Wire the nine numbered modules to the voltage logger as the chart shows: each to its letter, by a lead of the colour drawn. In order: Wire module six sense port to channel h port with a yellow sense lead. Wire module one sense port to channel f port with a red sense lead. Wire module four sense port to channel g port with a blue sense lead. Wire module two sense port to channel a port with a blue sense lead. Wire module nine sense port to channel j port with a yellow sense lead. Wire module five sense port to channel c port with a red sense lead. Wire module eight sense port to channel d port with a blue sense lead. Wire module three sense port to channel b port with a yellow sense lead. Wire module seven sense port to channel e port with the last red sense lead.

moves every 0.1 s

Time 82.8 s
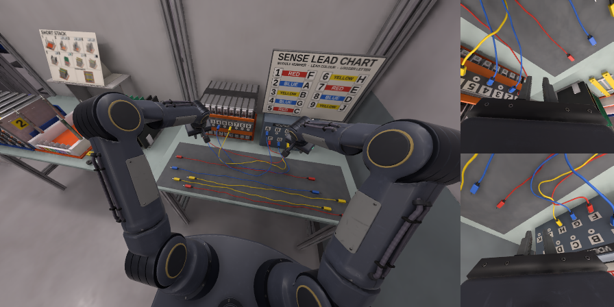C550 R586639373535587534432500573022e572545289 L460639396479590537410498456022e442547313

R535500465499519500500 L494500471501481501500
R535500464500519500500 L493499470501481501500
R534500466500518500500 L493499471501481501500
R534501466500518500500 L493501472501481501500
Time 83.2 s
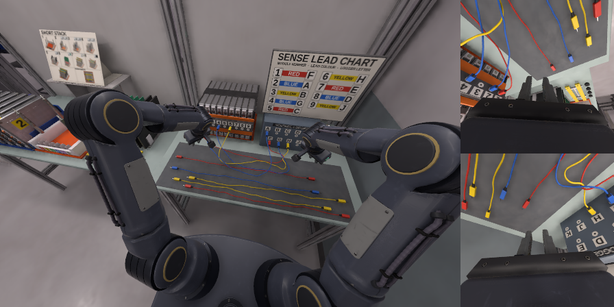C550 R601639359543587523453499588022e574541283 L457639384469589532426498433022e445543308

R534510466500518500500 L494510472501481501500
R534520466500518500500 L494519471501481501500
R535529465499518500500 L494529471501481501500e509504510
R535534465499518500500e509510514 L493534471501481501500
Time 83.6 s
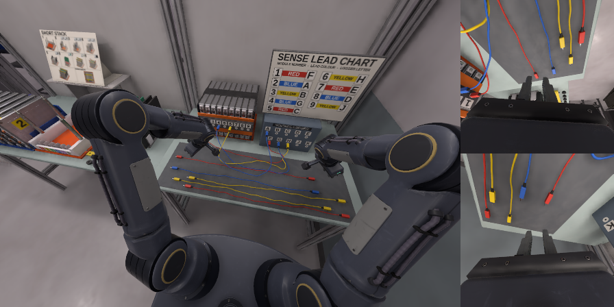C550 R615649345547588511477500597022e576542283 L454648373460588524446498416022e448543308

R535535465500519500500 L492535471501481501500
R534533465500519500500 L493533471501481501500
R534528466500518500500 L494528471501481501500
R531523468500517500500 L494523473501482500500
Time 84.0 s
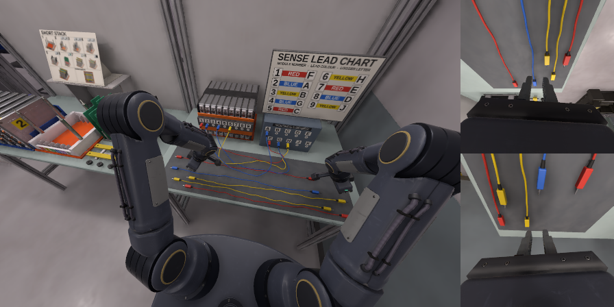C550 R629662331548588498504500600022e580547289 L451661361453587513471499404022e453546314

R526516474500514500500 L495516478501485500500
R517510482500509500500 L496511485500490500500
R509506490 L497507492500495500500
R503504496500502500500 L498504496500498500500
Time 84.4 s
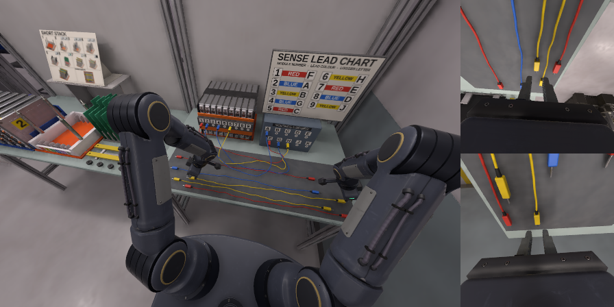C550 R636666325547588493515500599022e583550291 L450666356452587508483500401022e455548316

R500501499
L500500499
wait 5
R499499500 L499500500
hold
hold
hold
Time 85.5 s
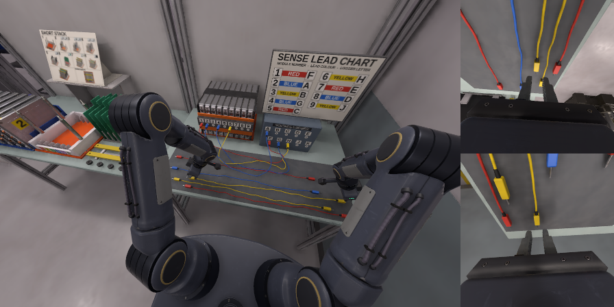C550 R635667325547588492516500599022e584551292 L450666356452587508483500401022e456548317

R499509499 L498509501
R500518500500501499500 L498518502
R500522500 L498523502
R500520500 L499521501501500500500
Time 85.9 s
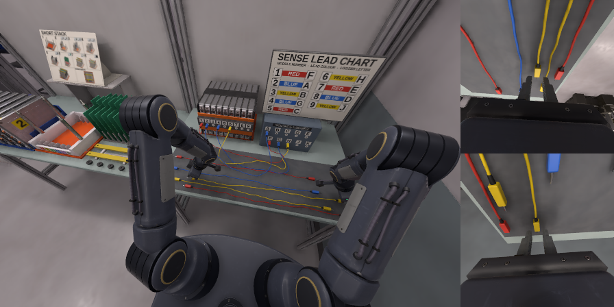C550 R636672326548587492517500599022e583555297 L449672357452587508483499401022e458552321

R499515499 L499515499
R500508499 L500509499
R500503499
hold
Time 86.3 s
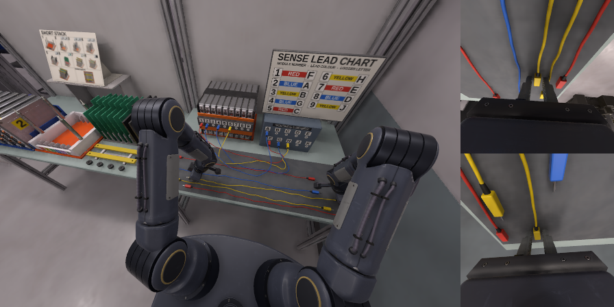C550 R636677326548587492517500599022e582558300 L449677357452587508483500401022e460555324

hold
R499500499500500500478 L500500499500500500478
hold
hold
hold
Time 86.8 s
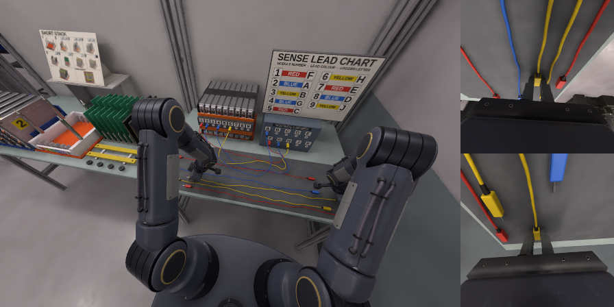C550 R635677326548587492517500599015e582558301 L449677357452587508483500401013e460555324

R500500499
hold
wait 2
R500495499 L499494500
R499488499 L500486500500501500500
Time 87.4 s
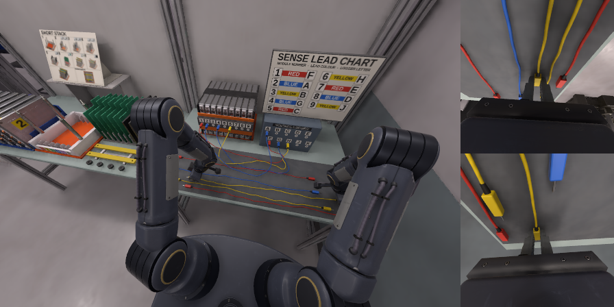C550 R636676326548587492517500599012e582557300 L449676357452587508483500401012e460555323

R497477502501498500500 L504474501500503500500
R494470507501494500500e502481478 L510465503500506500500e487482480
R490465513500489500500 L518460508500511500500
R486465518500485500500 L524458512500515500500
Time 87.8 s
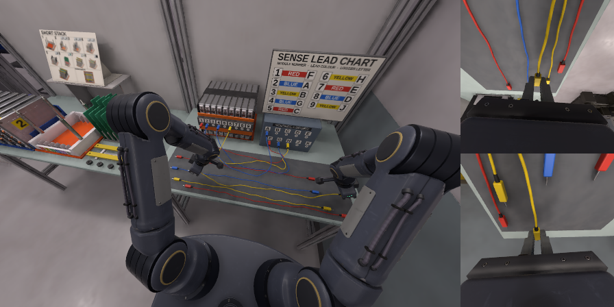C550 R633664330549587498506500600012e583550292 L455661360453587514472500404012e456548316

R483471522500483500500 L529459515500518500500
R483479522500482500500 L529460515500518500500
R483488523500482500500 L530461516500519500500
R483495522500482500500 L530463515500519500500
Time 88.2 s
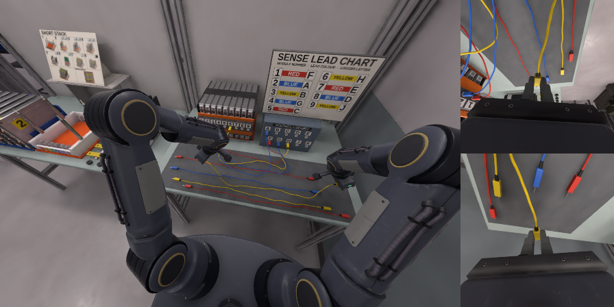C550 R626656339548587510480500598012e581545286 L467645367459587526447500415012e454542308

R483499523500482500500 L530472515500519500500
R483499522500482500500 L530483515500519500500
R483499523500481500500 L530492516501519500500
R483499523501481500500 L530498516501519500500
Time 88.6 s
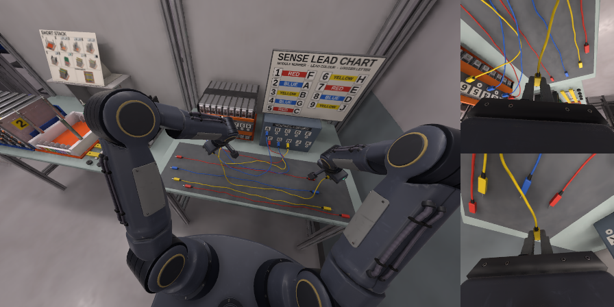C550 R619656349543587522455500589012e581545286 L480639373467587536427500432012e455541306

R483500523501482500500 L530500515500519500500
R483499523500482500500 L530499516500519500500
R483499522500482500500 L530499515500519500500
R483499522500482500500 L529499515500519499500
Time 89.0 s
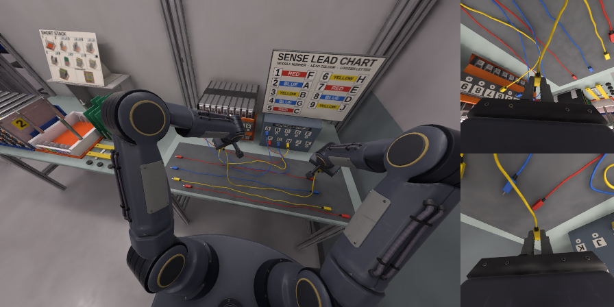C550 R612656358537587532434500575012e582547287 L492639380477587543411499455012e458543310

R483499522500482500500 L529500515500518499500
R483499523501481500500 L530500516501519500500
R484501524501481500500 L530501517501519500500
R484502526500482500500 L530502520500519500500
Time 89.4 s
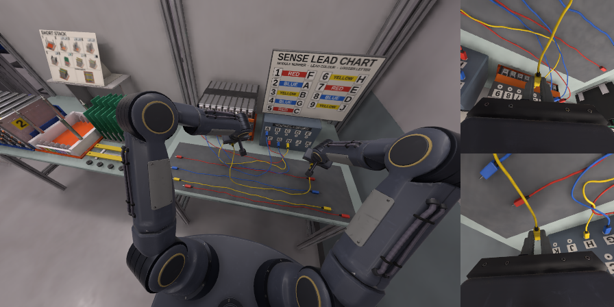C550 R605657369527587541416500554012e585549289 L505639388490587548402499480012e460546314

R485507532500482500500 L531507525500519499500e505520523
R486511538500482500500 L532511531500519499500e507525527
R487514540500482500500 L532513533500518500500e509528528
R488513539501483500500 L531513532501517500500
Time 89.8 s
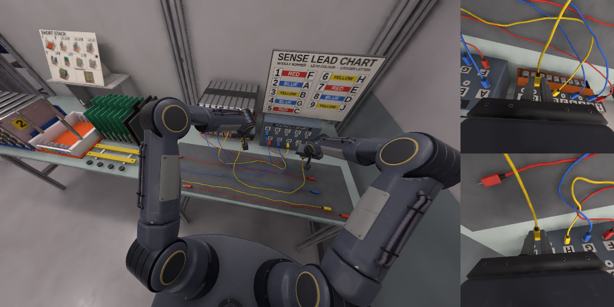C550 R599662384516588546405501531012e592559296 L518644400503588548400499507012e463556324

R491510530501486500500 L525511526501514500500
R493507522501490500500 L518508519501510499500
R496504512500495500500 L509504510500505499500
R498503506500498500500 L503502505
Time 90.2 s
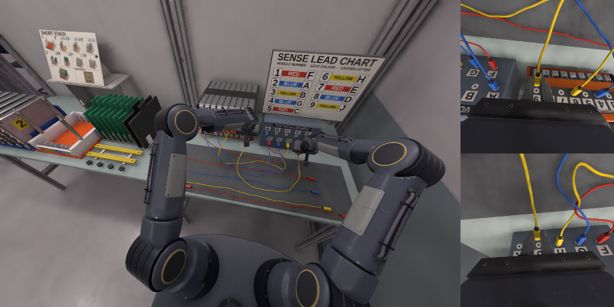C550 R597665393510587548402500519012e596567301 L525648407509588547402500519012e466564331

L500500501500501500500
R500500500
L499499499
hold
hold
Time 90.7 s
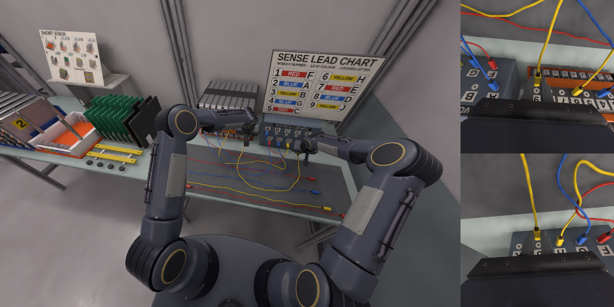C550 R597665393510587548402500519012e597568301 L525648408509588547402500519012e466565331

R501499507 L500501508
R503500514 L501503515501499500500
R503501515 L501503516
R502500511 L501501511
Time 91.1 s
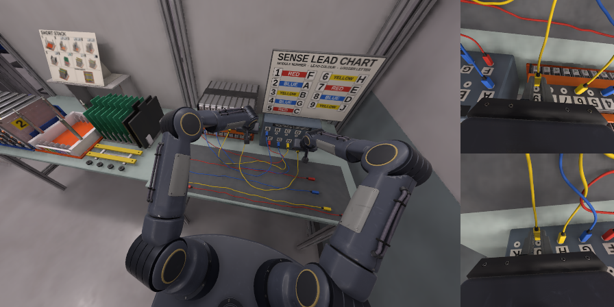C550 R598666398510587548402500519012e597572303 L525649413509587548402500519012e468568333

R501498508 L501499508
R501498508 L501499508
R501499510 L501499510
R502499511 L501499511
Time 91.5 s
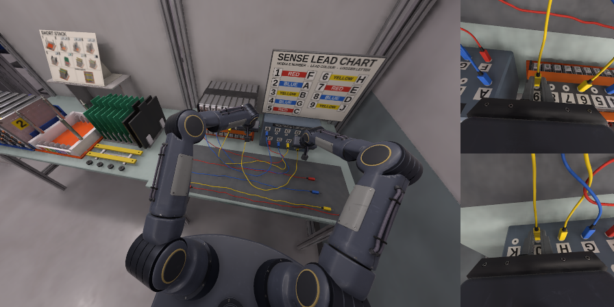C550 R599666402509588547402500519012e597575306 L526649417509587548402500519012e469572335

R502499512 L501499512
R502499513 L502499513
R502499512 L501499512
hold
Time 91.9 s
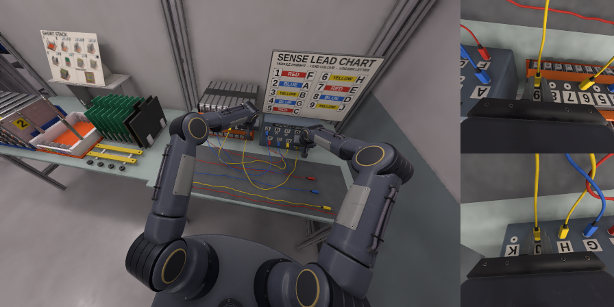C550 R600666405509588546402500519012e597578309 L527649420508588546402499519012e471575338

hold
R501499503 L500499504
R500499500 L499499500
R500499498 L499499499
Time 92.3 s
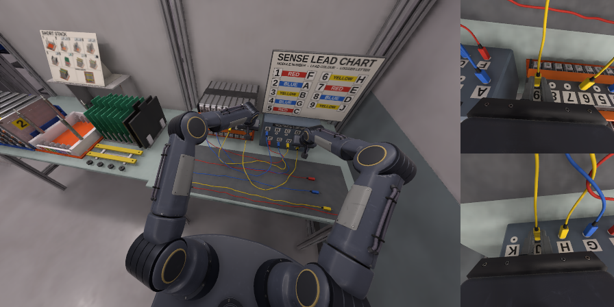C550 R600666404509588547402500519012e597577307 L527649419509588547402500519012e470574336

R499499498 L499499499
L499499499
hold
hold
hold
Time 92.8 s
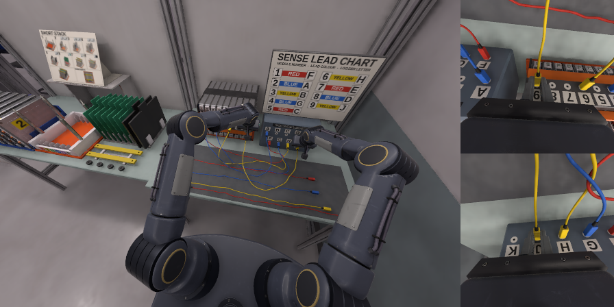C550 R599666403510587548402500519012e597576306 L526649418509587548402500519012e470573335

hold
R499498497 L498499498
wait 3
R499498497500500500515 L498499498500500500514
R499498497500500500510 L498499498500500500510
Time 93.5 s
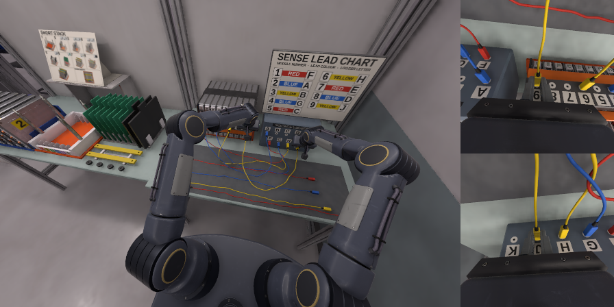C550 R599666403509587548402500519012e596576306 L526649418509587548402500519012e469572335

hold
hold
hold
hold
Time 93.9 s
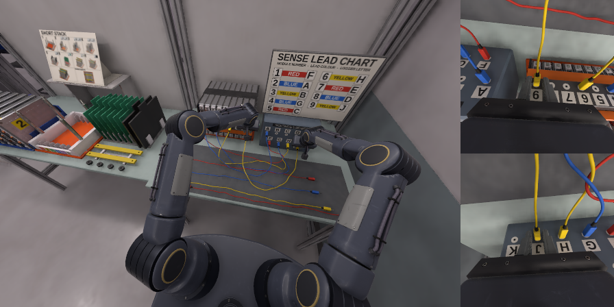C550 R599665403510587548402500519022e597576306 L526649418509587548402500519022e469572335

R499499499 L500499499
R499496497 L499496497
R498492493500501500500 L497491493
R498485487500503500500e500487491 L491485488500497500500
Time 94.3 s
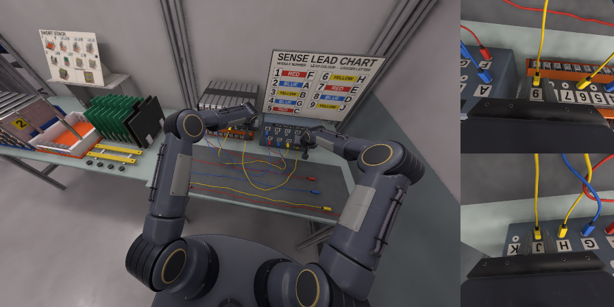C550 R599664401510587548402500520022e596574305 L525647416509587548402500519022e469571334

R498481481500506500500e497480488 L484481484500494500500
R499480476500511500500e491475487 L473481481500489500500
R500485475500515500500 L464485482500485500500
R502492478500518500500 L459492486500482500500e485483488
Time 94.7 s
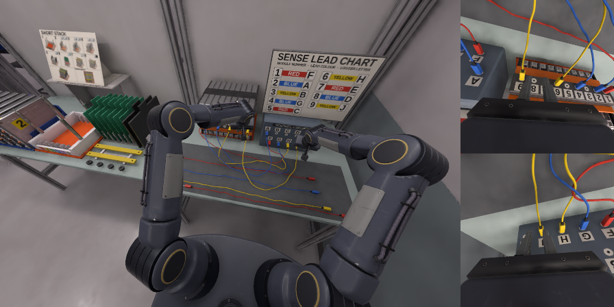C550 R599657393516587546406500533022e593564300 L516640410502587549400500505022e464561328

R504496480500519500500 L457496489500481500500
R504499482499519500500 L458499491500482500500
R504499481499519500500 L457499491500481500500
R504499482500519500500 L458500491500481500500
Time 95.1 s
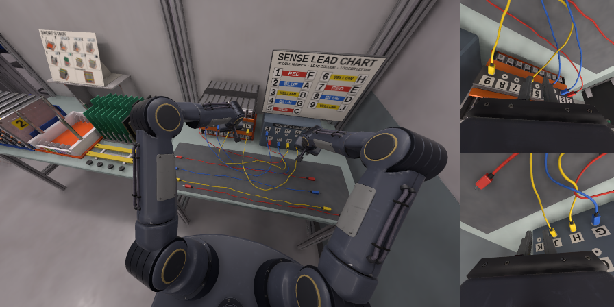C550 R601657385529587539420500560022e586558299 L497640406488587548403500475022e459555324

R504499482500519500500 L458499492499481500500
R504499482500519500500 L457499492499481500500
R504499482500519500500 L458499492500482500500
R504499482500519500500 L458500491500482500500
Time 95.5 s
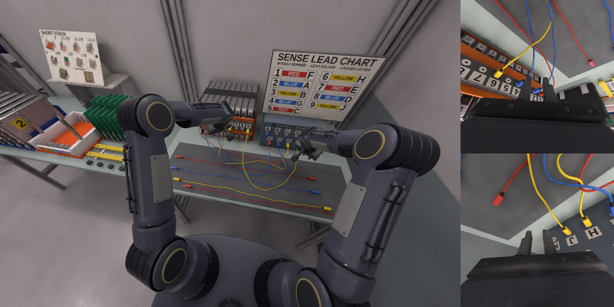C550 R603656378538587530439499579022e579555299 L479640403476587543413500451022e455552320

R504500482500519500500 L458500491500481500500
R504500482499519500500 L458500491500481500500
R504500482499519500500 L459501492500481500500
R504499483500519500500 L458509492500481500500e490503503
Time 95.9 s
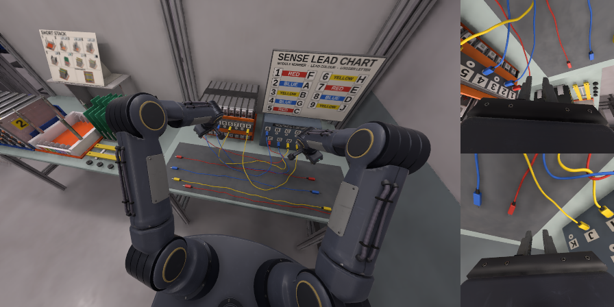C550 R605657372544588520460500592022e575555300 L465640400467587536427501432022e452550318

R504499482500519500500 L457518491500481500500
R505499482500519500500 L458528491500481500500
R505500482500519500500 L458533492500481500500
R505503483500519500500e499505505 L459534492500482500500
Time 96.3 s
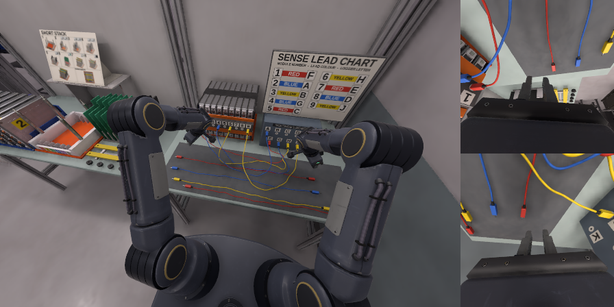C550 R607657364548588506489500599022e573554301 L445652397458587524451501413022e449554322

R504507483500519500500e500507506 L458532492500482500500
R505513482500519500500 L459528491500482500500
R505516483499517500500 L462522492500483500500
R504516486499514500500 L468517493500486500500
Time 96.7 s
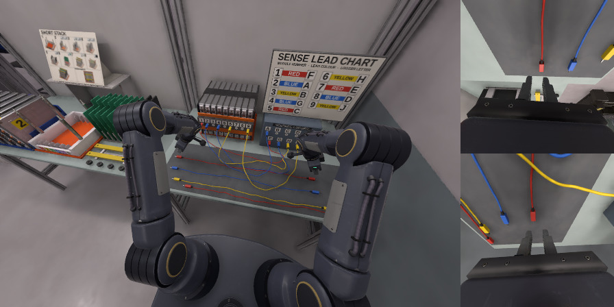C550 R609662357548588493515500599022e573557304 L429663394453587513474500403022e446560327

R503513490500510500500 L478512495500490500500
R502508494 L489506497500495500500
R501505497500502500500 L496503498
R500502499
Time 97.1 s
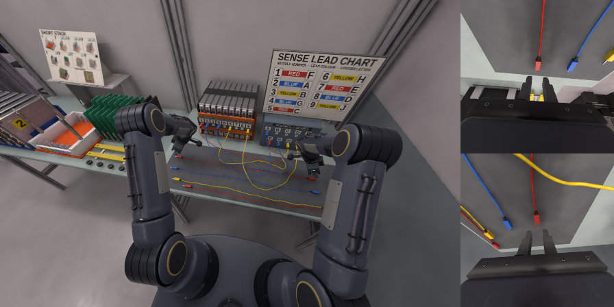C550 R610666356547587489522500598022e572560306 L424666393453588509481500402022e445562329

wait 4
L501499499
R501500499 L501499500
hold
L501499499
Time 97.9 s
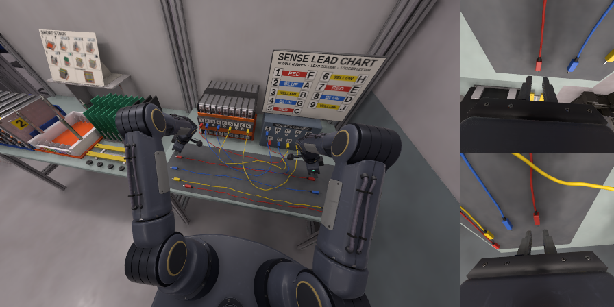C550 R610666356547587489522500598022e572560306 L425666393453588510481500402022e445563329

hold
hold
R501509499500499500500 L500509498
R502519499 L500518498
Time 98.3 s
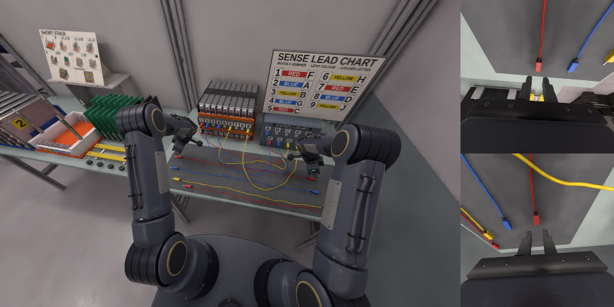C550 R610667356547587490521500598022e572561307 L425667393453588510480500402022e445563330

R502523499500499500500 L500522498
R500521500 L500520499
R500515499 L500514499
R500509499 L500509499
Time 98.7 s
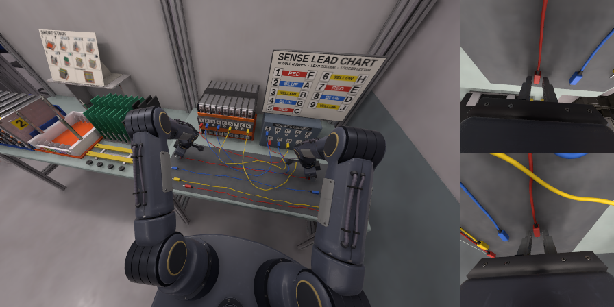C550 R610676356547587490520500598022e572566310 L425676393453588509481500402022e446568333

R500504499 L500503499
hold
hold
R500499499501500500478 L501500499500500500478
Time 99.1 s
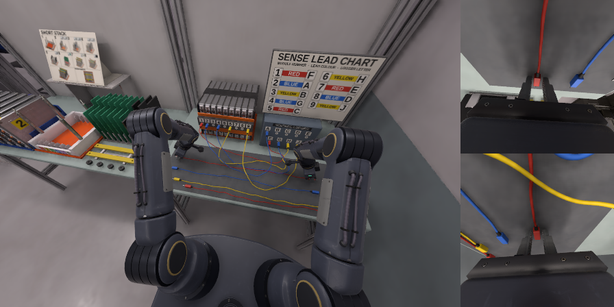C550 R610677356547587490520500598022e572566311 L425677393453588510481500402022e446568333

hold
R500500499
hold
hold
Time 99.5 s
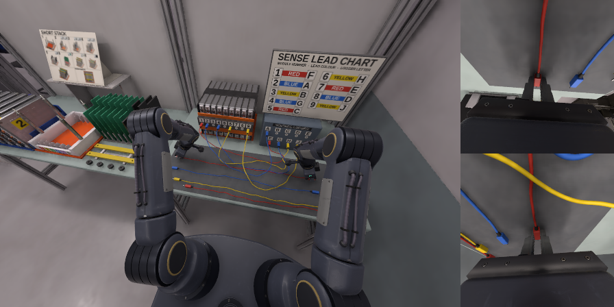C550 R610677356548587491520499598012e572566311 L425677393453588509481500402012e447568333

hold
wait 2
R500494499 L500494499
R500486499500499500500 L501486499
R498473501500497500500 L504473500500503500500e496486490
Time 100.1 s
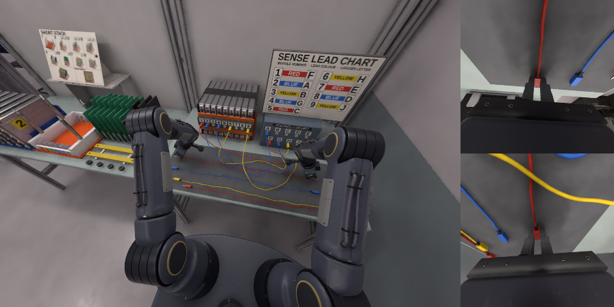C550 R610676356548588491520499598012e572564310 L425676393453588509481500402012e446567332

R495465503500493500500 L509464501500507500500e495480485
R490459508500488500500 L517458502500512501500e497476482
R487459510500484500500 L524459502500516501500e500476480
R486459512500481500500 L527459503500518500500
